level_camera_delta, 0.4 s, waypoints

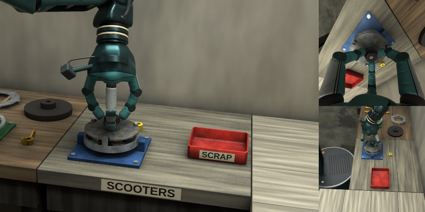R -75 414 983, 0 99 15, -6 -15 99, 36, tips 0 -27 152, 23 13 152, -23 13 152. Base. Camera 489, 2 37 93, 100 -5 0

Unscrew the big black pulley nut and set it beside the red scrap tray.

R500499499500608501501t500499500i500501500m500500500 B500500500
